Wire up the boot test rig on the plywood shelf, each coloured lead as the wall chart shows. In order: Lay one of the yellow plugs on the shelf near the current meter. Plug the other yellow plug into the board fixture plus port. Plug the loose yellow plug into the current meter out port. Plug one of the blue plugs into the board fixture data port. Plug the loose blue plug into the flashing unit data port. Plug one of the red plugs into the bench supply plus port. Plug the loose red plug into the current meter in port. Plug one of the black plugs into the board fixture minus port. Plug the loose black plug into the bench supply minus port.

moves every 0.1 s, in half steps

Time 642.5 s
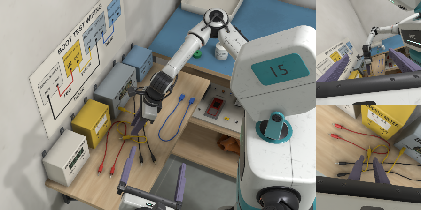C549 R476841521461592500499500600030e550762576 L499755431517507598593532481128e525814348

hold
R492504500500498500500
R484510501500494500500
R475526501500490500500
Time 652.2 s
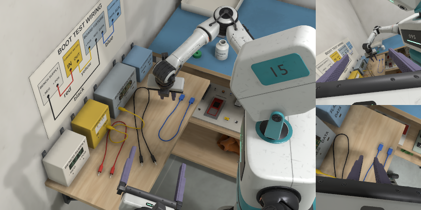C549 R510840561508592539598500480033e560764583 L499755431517507598593532481128e525814348

R545504526498532499500
R538504522496528501500
R527504515498520501500
R517502509500514500500
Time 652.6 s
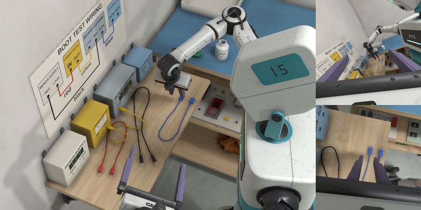C549 R518841565515593535592500460033e567767586 L499755431517507598593532481128e525814348

hold
R502500501
hold
hold
R502508506
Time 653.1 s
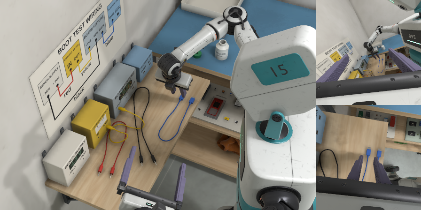C549 R519841566516592535590500457033e568767587 L499755431517507598593532481128e525814348

R503518512
R508534521
R512544528
R511544524
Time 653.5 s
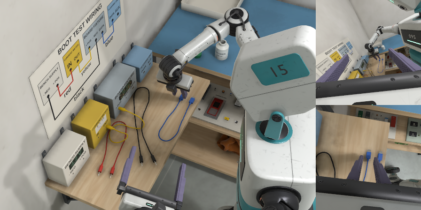C549 R521847570516592535590500457033e571770588 L499755431517507598593532481128e525814348

R509538516
R504530507
R501522504
R501512502498500501500
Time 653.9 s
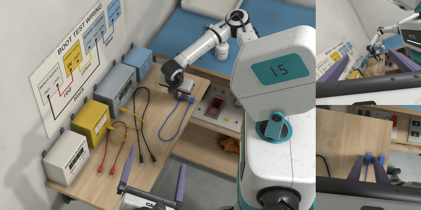C549 R522854572516592535590500457033e572772588 L499755431517507598593532481128e525814348

hold
hold
R499498498500500500467
hold
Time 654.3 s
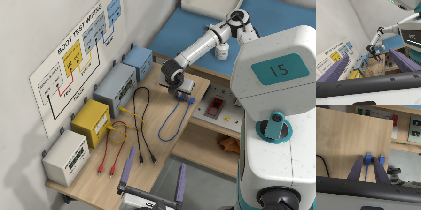C549 R522854572516593534590500457033e572772588 L499755431517507598593532481128e525814348

hold
hold
hold
hold
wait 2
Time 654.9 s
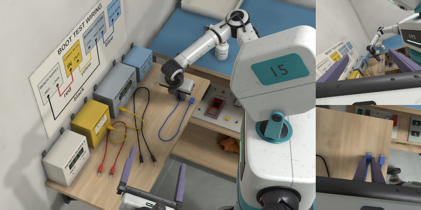C549 R522854572516593534590500457016e572772588 L499755431517507598593532481128e525814348

R498490501500496500500
R498476501500492500500
R496458501500486500500e511486501
R490448503500478500500e513480500
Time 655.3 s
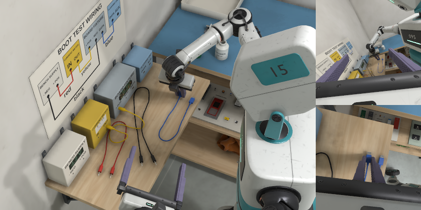C549 R521848573513593535594500465016e574771589 L499755431517507598593532481128e525814348

R480460504500470500500e506490500
R472478504502466499500e498496499
R466488504502466499500
R464488505500464500500
